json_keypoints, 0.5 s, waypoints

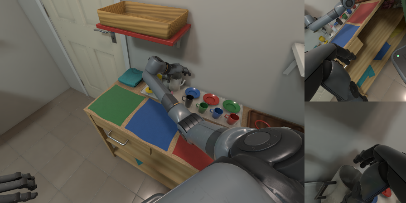R 627 -475 105, 9 -34 -94, -11 -94 33, 91, tips 18 -7 124, 28 100 125, 6 101 125, -19 118 117. L 312 280 183, 1 0 -100, -17 99 0, 96, tips 17 13 122, 29 -106 123, 6 -107 125, -18 -107 121. Base. Head -28 48. Camera 120 -37 604, 59 -31 -74, -47 -88 0
{"right": {"points": [615.8, -434.0, 217.4, 632.9, -423.0, 86.8, 620.3, -526.9, 123.4], "thumb": [17.7, -6.8, 123.8], "index": [28.5, 100.4, 124.8], "middle": [5.6, 100.7, 124.6], "ring": [-19.1, 118.3, 116.8]}, "left": {"points": [310.9, 280.2, 303.0, 302.0, 337.4, 182.9, 321.3, 223.0, 183.1], "thumb": [16.9, 12.6, 122.0], "index": [29.1, -106.0, 123.5], "middle": [5.6, -106.9, 124.6], "ring": [-18.0, -107.0, 121.0]}, "base": [0.0, 0.0, 0.000], "head": [-0.490, 0.839]}

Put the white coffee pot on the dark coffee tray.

{"right": {"points": [616.9, -436.8, 192.2, 634.2, -425.6, 61.5, 620.6, -529.8, 98.3], "thumb": [17.8, -7.0, 123.8], "index": [28.9, 100.3, 124.8], "middle": [5.6, 101.0, 124.6], "ring": [-18.8, 118.3, 116.4]}, "left": {"points": [310.8, 280.3, 302.8, 301.8, 337.4, 182.7, 321.2, 223.0, 182.9], "thumb": [16.8, 12.6, 122.0]}, "head": [-0.488, 0.838]}
